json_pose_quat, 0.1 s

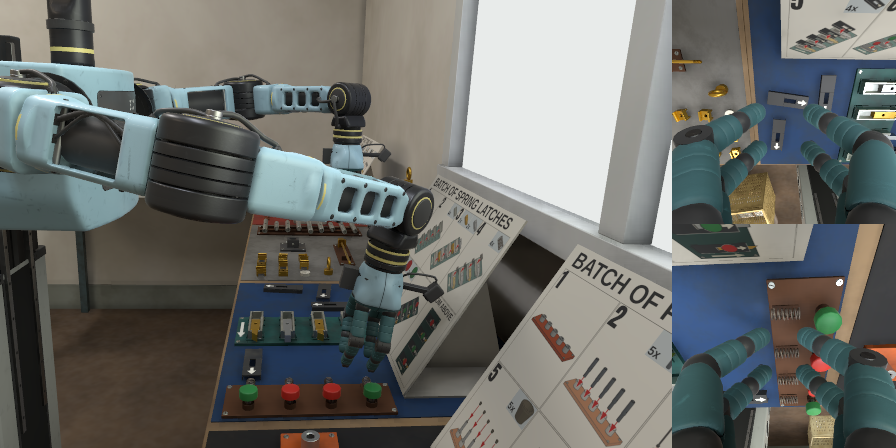R 489 -201 63, -20 1 -98, -3 -100 0, 21, tips 19 -19 131, 19 19 132, -19 19 132, -19 -19 132. L 508 196 190, 0 0 -100, 0 -100 0, 30, tips 18 23 131, 19 -23 131, -19 -23 131, -19 23 131. Base. Camera 371 -888 419, 11 97 -24, 99 -10 4
{"right": {"position": [0.489, -0.201, 0.063], "rotation": [0.003, -0.995, 0.015, 0.103], "gripper": 0.021, "thumb": [0.019, -0.019, 0.131], "index": [0.019, 0.019, 0.132], "middle": [-0.019, 0.019, 0.132], "ring": [-0.019, -0.019, 0.132]}, "left": {"position": [0.508, 0.196, 0.190], "rotation": [0.002, 1.000, 0.001, 0.001], "gripper": 0.030, "thumb": [0.018, 0.023, 0.131], "index": [0.019, -0.023, 0.131], "middle": [-0.019, -0.023, 0.131], "ring": [-0.019, 0.023, 0.131]}, "base": [0.000, 0.000, 0.000]}

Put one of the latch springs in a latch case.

{"right": {"position": [0.488, -0.203, 0.062], "rotation": [0.002, -0.994, -0.002, 0.107], "thumb": [0.019, -0.018, 0.131], "index": [0.019, 0.018, 0.132]}, "left": {"position": [0.507, 0.196, 0.190], "middle": [-0.019, -0.024, 0.131], "ring": [-0.019, 0.023, 0.132]}}
